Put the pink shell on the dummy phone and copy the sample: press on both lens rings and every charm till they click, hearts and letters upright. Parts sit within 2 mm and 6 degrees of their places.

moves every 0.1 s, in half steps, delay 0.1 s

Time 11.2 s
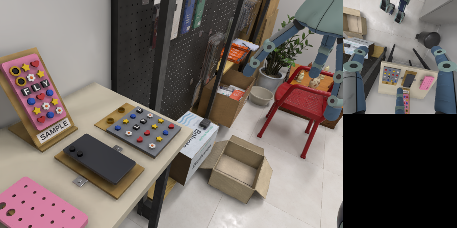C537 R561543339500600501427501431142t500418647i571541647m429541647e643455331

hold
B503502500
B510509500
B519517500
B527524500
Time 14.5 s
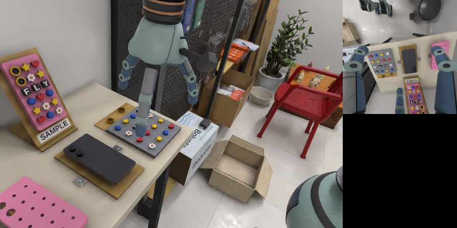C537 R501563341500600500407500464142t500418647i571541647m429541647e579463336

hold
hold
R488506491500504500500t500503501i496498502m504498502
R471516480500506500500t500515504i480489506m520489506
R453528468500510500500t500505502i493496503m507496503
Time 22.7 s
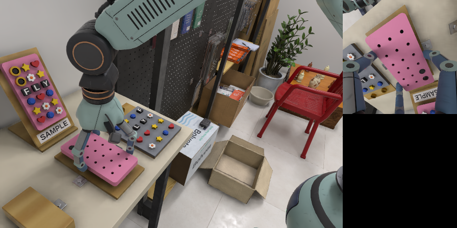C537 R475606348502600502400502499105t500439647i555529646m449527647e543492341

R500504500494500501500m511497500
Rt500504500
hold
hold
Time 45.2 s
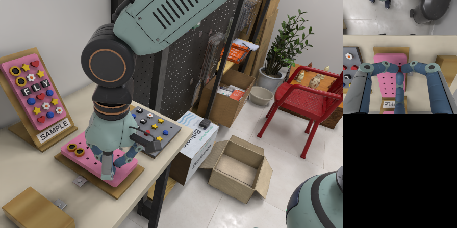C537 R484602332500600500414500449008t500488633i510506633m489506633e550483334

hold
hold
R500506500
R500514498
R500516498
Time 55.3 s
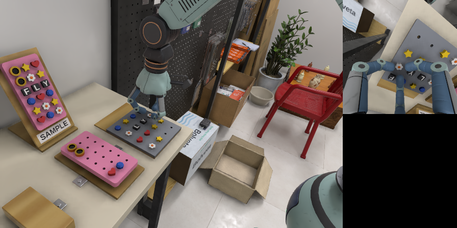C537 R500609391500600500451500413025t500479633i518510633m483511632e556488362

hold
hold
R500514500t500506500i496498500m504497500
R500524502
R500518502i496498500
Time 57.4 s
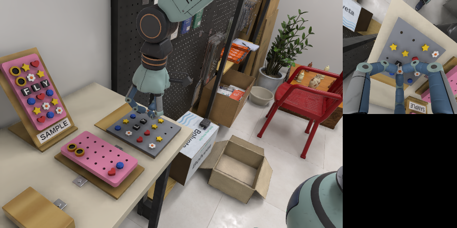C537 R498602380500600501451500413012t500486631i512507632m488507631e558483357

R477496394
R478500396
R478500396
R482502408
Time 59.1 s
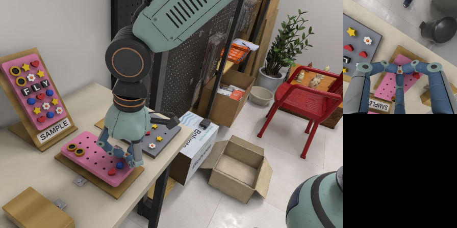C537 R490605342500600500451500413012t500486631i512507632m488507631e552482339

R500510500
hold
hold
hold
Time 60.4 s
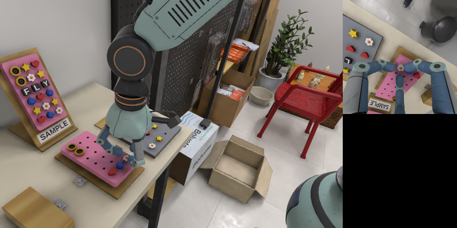C537 R491603343500600500450500414022t500481632i517509632m483509632e553481340

R543496560500520500500i501501501m499501501
R548504565500524500500
R551514568500524500500
R545524561500522500500
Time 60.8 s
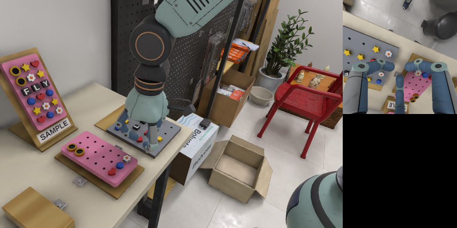C537 R499602355500600500438500422026t500479633i518510633m482510633e559477345

R537532553501518498500
R527530537501512498500
R516524523500508500500
R509514510
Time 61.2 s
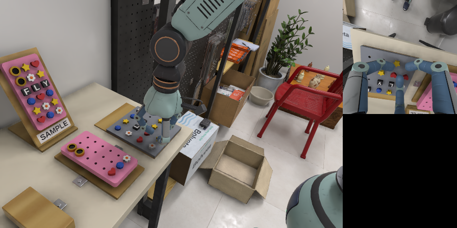C537 R508608367500600500428500431026t500479633i518510633m482510633e560479352

hold
hold
hold
hold
R497508497t500506500i495498500m505497500
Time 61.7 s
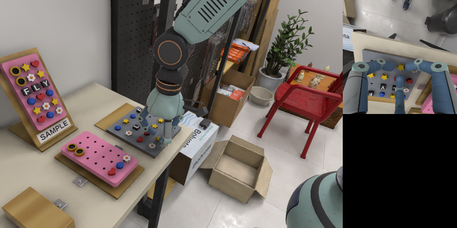C537 R508609368500600500427500432026t500479633i518510633m482510633e560479352

R497516495
R497514497i495497500
Rt500504500i495497500m505497500
Rt500504500i495497500m505497500
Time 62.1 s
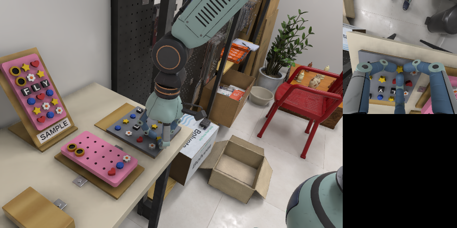C537 R508612367500600500427500432016t500484633i514508633m486508633e558480352

Rt500504500i495497500m505497500
Rt500501498i497498497m503498497
Rt500504496i493496494m507496494
Rt500507494i490494491m511494490
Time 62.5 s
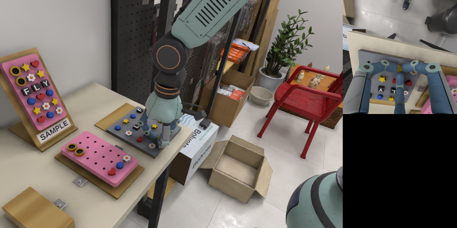C537 R508611367500600500427500432012t500486634i512507634m488507634e558480352

Rm512493490
R500496502t500505496i493496494m509495493
R500494502
R500486500t500506496i492495494
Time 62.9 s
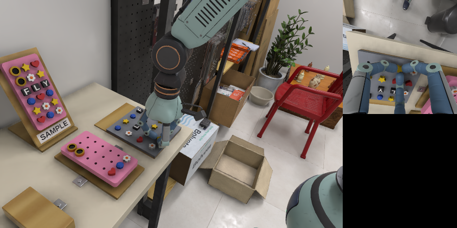C537 R508611367500600500427500432012t500486633i511507633m488507633e558480352

R500476498m510494492
R489462486i491495494
R475454473
R459460456
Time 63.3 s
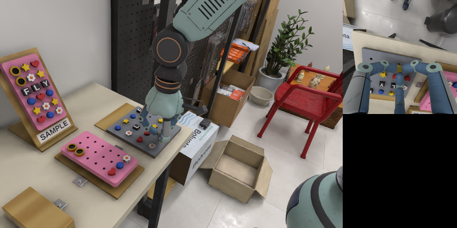C537 R507606366500600500427500432012t500486633i511507633m488507633e561477350

R447474443
R439488434
R436496431
R436500431
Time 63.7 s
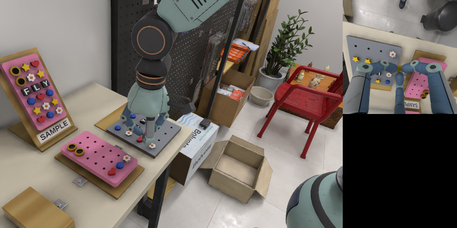C537 R497600354500600500427500432012t500486633i511507633m488507633e558478344

R439502432
R446502439
R455502447
R467504465
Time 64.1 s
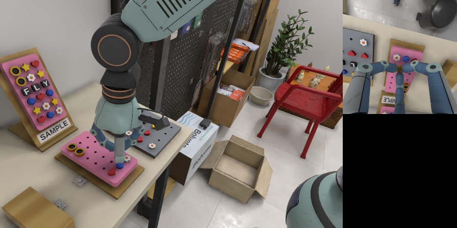C537 R483600339500600500427500432012t500486633i511507633m488507633e550484336

R480506478
R491504490
hold
hold
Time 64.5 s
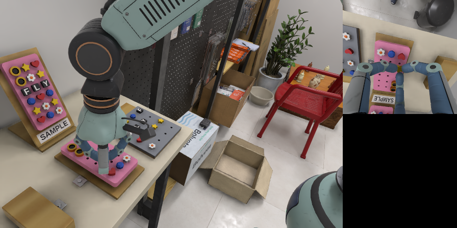C537 R479601334500600500427500432012t500486633i511507633m488507633e548486335

hold
Ri492495494m511493491
hold
hold
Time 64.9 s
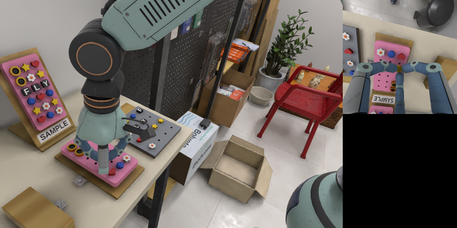C537 R479601334500600500427500432012t500486633i511507633m488507633e548486335

R498506500500502500500
R498512500
R500516500
R500516500t500507495i491495494
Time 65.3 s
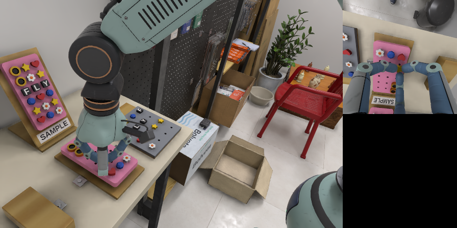C537 R479603334500600500426500432012t500486633i511506633m488507633e547487335

R500514500
R500510500t500508495m512492490
hold
hold
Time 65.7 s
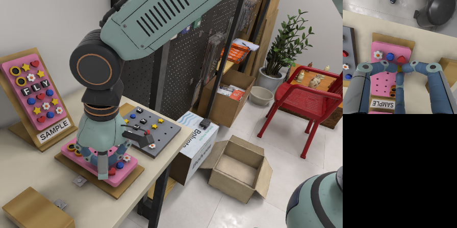C537 R479605334500600500426500432012t500486633i511507633m488507633e546488335

Rt500506496i493496495m509494492
R500500500t500502499i497498499m503498498
Rt500499500i501501500m499501500
R500498500t500496500i503502500m497502500
R500490500
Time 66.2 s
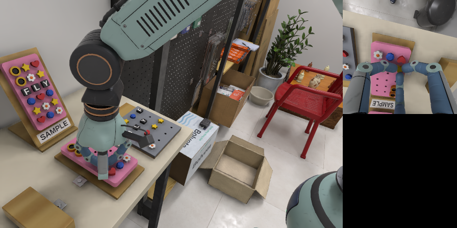C537 R479605334500600500426500432012t500485633i512507633m487507633e546488335

R500482502t500498500i503502500
R498476509500508500500i502501500
R495472515500516500500
R495476522500522500500
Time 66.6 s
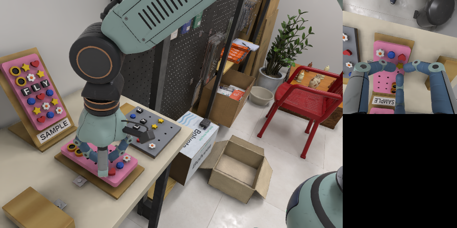C537 R479602335500600500425500434019t500482633i515509633m485509633e547486335

R496482526500524498500m500500499
R497490521500518498500
R497496513500512500500
R497500505
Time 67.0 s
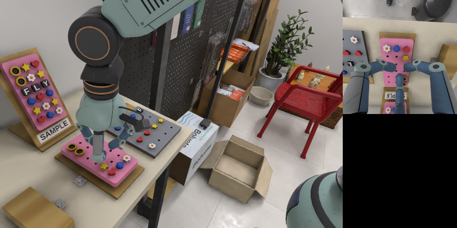C537 R478598340500600500416500446019t500482633i515509633m485509633e548485337

hold
hold
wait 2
R503502495t500505500i496497500m504498500
R504506489
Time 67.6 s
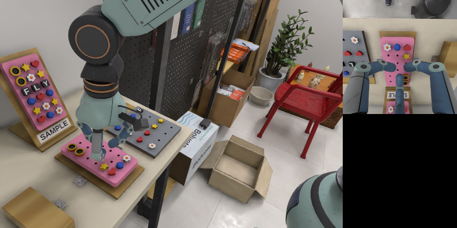C537 R478598340500600500414500448018t500483633i515508633m485508632e548486338

R504512483t500505500i496497500m504498500
R506516480t500502500i498499500
R504520481500502500500t500505497i493496495m507496496
R505520485t500502500i498499500m502499500
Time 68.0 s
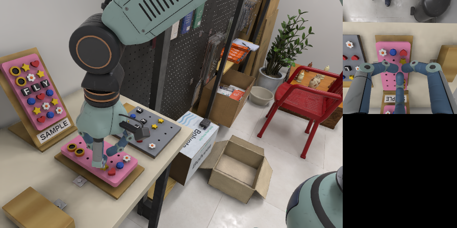C537 R478600337500600500414500448009t500488633i511506633m489506632e548486336

R504518489t500505497i493496495m507496495
R501512494t500498501i501501501m499501501
R500506498t500499501i501501502m499501502
R500502500
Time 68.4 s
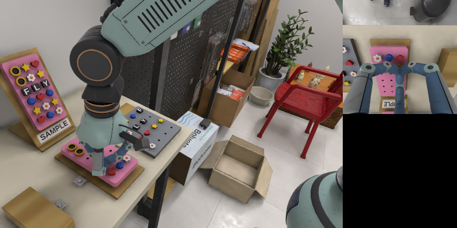C537 R479604335500600500414500449002t500490631i508504631m492504631e547487335

hold
hold
R500504500
R500508500
R500522500
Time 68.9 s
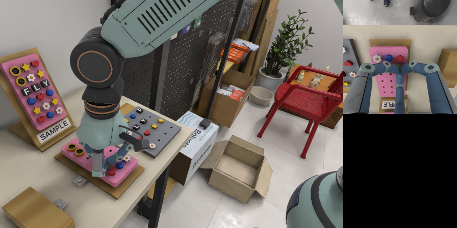C537 R479605335500600500414500449004t500490632i509505633m491505633e546487335

R500534500
R502538500
R502536501i500501501
R502512501t500502500i496498499m503498499
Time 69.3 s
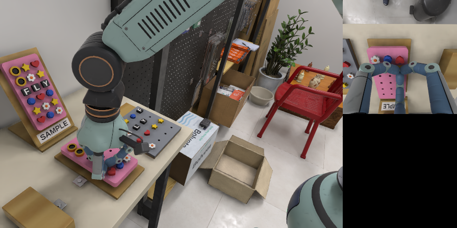C537 R479606335499600500414499449003t500491630i508505630m492505630e545488335

R506486499t500506498i491495495m509494495
R518480490t500510494i485491489m514491490
R533484482t500498502i502501502m498501503
R527498485i503502503
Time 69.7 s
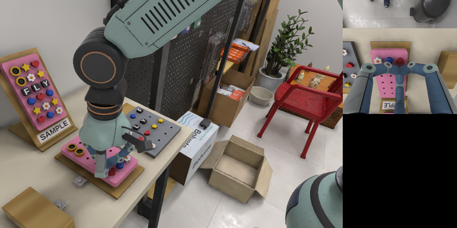C537 R481604333500600500414500449000t500493630i506503630m494503630e547486335

R513510493
R501526498t500499501
R500536500
R502538500
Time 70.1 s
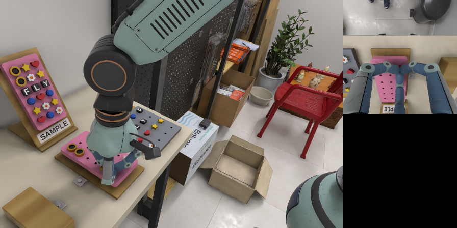C537 R484606332499600500414499449002t500491631i508504631m492504631e548485334

Rt500498502i501501502
R500510500t500501501i497498500m503498500
R503484503t500505499i491495496m509495496
R510478518t500510494i486492489m514492489
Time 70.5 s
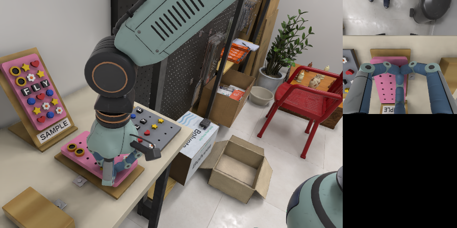C537 R484605332500600500414500449000t500492631i508504631m493503630e549485334

R520484530t500498502i501501502m498502502
R517500527
R505510513
R501524504i501501501
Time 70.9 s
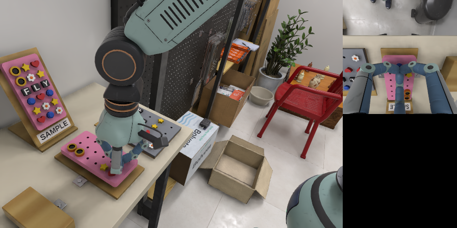C537 R487604337500600499414500449003t500490632i508504632m492505632e551483337

R500534502
R500536500
R500534500i501501502
R500508500t500501500i498498500m502498500
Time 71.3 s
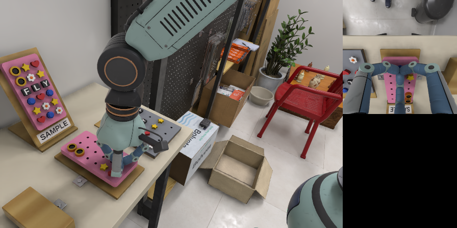C537 R487606337499600500414499449003t500490630i508505629m492505629e550484337

R500484502t500501501
R510480518
R520486532t500502500i497499499m503499499
R517500527t500502499i496499498m504498498
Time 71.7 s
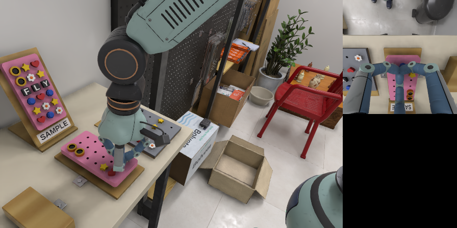C537 R489603341500600500414500449001t500491631i507503630m493504630e552482339

R505510513t500499502i502502502m498501502
R501526504
R500536500
R502536500m499501502
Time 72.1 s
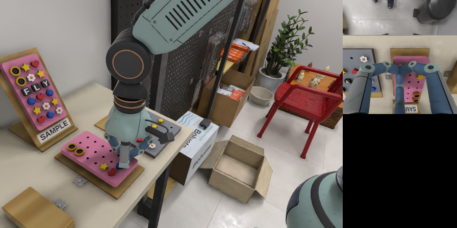C537 R490606342499600500414499449002t500490631i508504631m492504631e552482340

R500536498t500500501i499500501m501500501
R500510498t500503500i495497498m506497498
R500484498t500508497i489494494m511493494
R500480498t500512492i484491486m517490486
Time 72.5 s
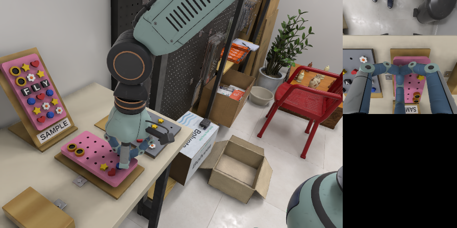C537 R490606342500600500414500449000t500492630i507504630m493504630e551483340

R501486498t500497503i503502503m497502503
Ri503502503m497502503
hold
R501498504t500493501i506504502m494504501
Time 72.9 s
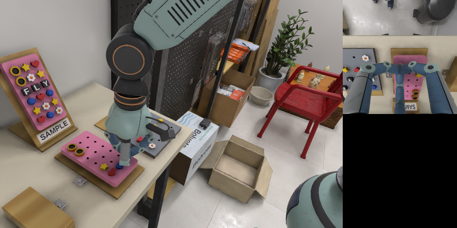C537 R490604342500600500414500449003t500490632i508504632m492505632e553481339

R506490517t500491500i508505501m491505500
R512484532
R516488552
R522498569
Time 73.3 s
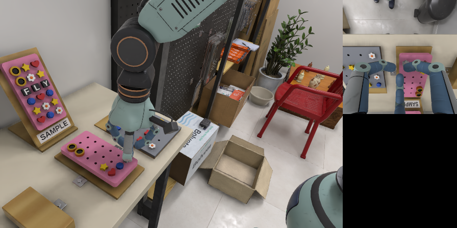C537 R492601349500600500414500449021t500481633i516509633m484509632e555480342

R527506578
R529514579
R525524572502500500500
R520532559
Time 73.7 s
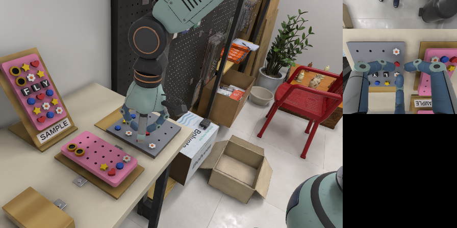C537 R497603363500600499414500449022t500481633i516509633m483510632e557480348

R514532542
R508526527
R505512513
R503504503
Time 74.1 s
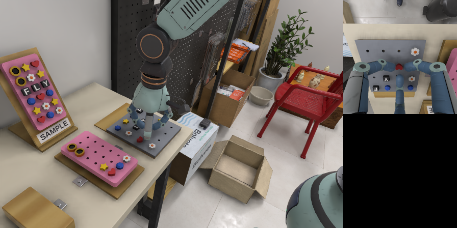C537 R500609372500600500414500449022t500481633i516509633m483510632e556483353

hold
hold
hold
R498510499t500506500i495497500m504498500
R498518499500498500500
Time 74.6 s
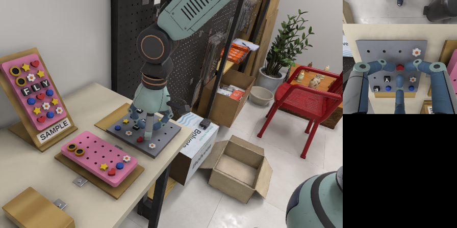C537 R500609372500600500414500449022t500481633i516509633m483510632e556483353

R498514500m504498500
Rt500504500i495497499m504498500
Rt500504500i495497499m504498500
Rt500504500i495497500m504497500
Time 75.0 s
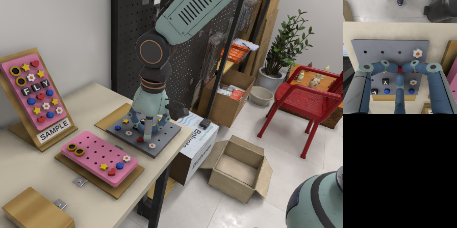C537 R500612372500600500415500448011t500487633i511506633m487508632e554485354

Rt500500499i499499500m500499500
R500502500t500503497i495497496m505497496
Ri495497495
Rt500505497i494497495m506497496
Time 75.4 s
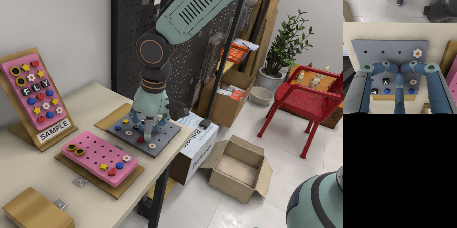C537 R500612372500600500415500448008t500488633i510505633m488506633e555484354

R500500500i493496495m507496495
R500496500t500506497i492496495m508496495
R500486500i491495494
R497476497t500507496m509495493
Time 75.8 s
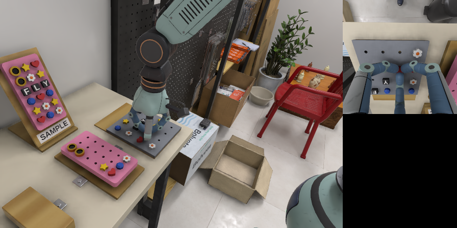C537 R500611372500600500414500448008t500488633i510506633m488507633e555484354

R488464484i490494493m510494493
R474454469t500508495i489494492m511494492
R457460449
R445474433i488493491m512493491
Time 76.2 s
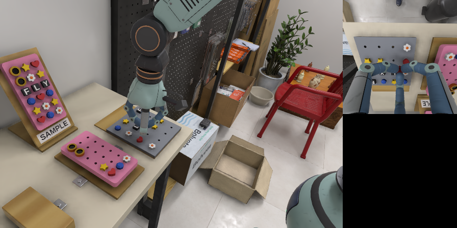C537 R496603367500600500414500448008t500489633i510506633m488507633e557481351

R438490422
R436498423498502500500
R442502429
R453502441t500509494i488493490
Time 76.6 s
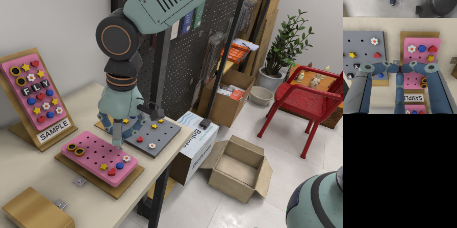C537 R483601351500600500414500449008t500489633i510506634m488507633e551484343

R468504458t500508495i488493491
R480506476
R489504488
hold
